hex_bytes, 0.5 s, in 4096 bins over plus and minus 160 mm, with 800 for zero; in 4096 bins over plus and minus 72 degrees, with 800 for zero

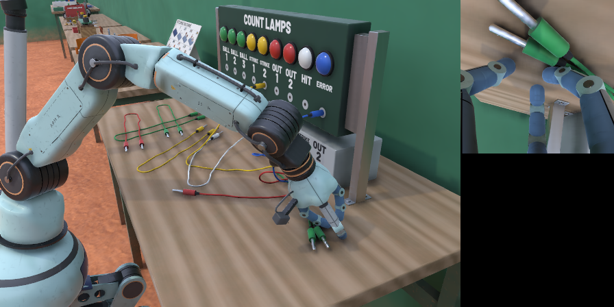R 193 453 614, 49 86 12, -16 -4 99, 28, tips 0 -35 147, 12 8 147, -13 8 147. Base. Camera 473, -1 43 90, 100 3 0

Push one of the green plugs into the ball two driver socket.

9BE7696EA82D81A84ABCE8008008007DD7A27DD800800800800800800
